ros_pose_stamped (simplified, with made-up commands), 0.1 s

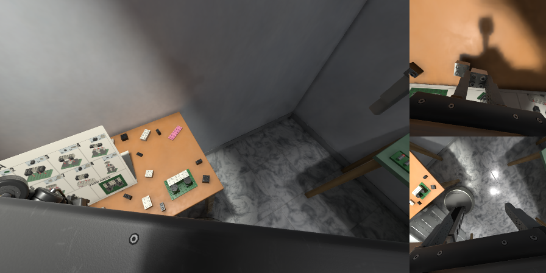R 369 -350 522, 0 0 -100, 18 -98 0, 110. L 163 478 47, 0 0 -100, -42 91 0, 30. Camera 119 7 738, 55 6 -83, 10 -99 0
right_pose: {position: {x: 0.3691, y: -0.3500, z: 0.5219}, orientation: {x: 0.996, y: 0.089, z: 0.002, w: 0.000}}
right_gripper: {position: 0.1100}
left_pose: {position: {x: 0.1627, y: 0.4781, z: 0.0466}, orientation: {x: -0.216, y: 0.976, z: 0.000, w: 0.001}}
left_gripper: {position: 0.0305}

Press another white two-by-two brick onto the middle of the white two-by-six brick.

right_pose: {position: {x: 0.3705, y: -0.3504, z: 0.5213}, orientation: {x: 0.996, y: 0.088, z: 0.002, w: 0.000}}
left_pose: {position: {x: 0.1915, y: 0.4289, z: 0.0577}, orientation: {x: -0.116, y: 0.993, z: 0.000, w: 0.000}}
left_gripper: {position: 0.0005}
